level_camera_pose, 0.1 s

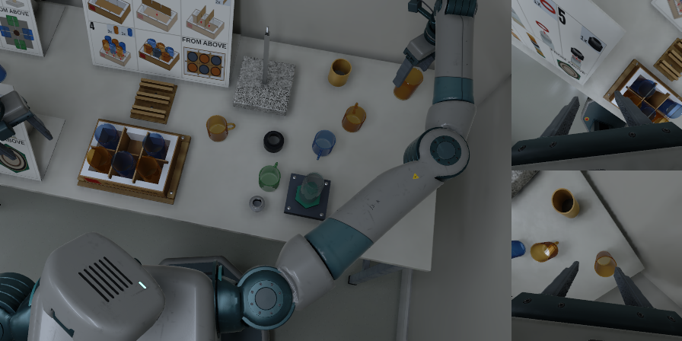R 430 1023 628, -2 100 -1, 83 2 55, 82. L -532 962 394, 0 100 0, 83 0 55, 83. Base. Camera 1150, 1 95 32, 100 -1 0
R608756407498600499583502555082 L367741348500600500583500555083 B500500500

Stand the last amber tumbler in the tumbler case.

R613756409500600500583500555082
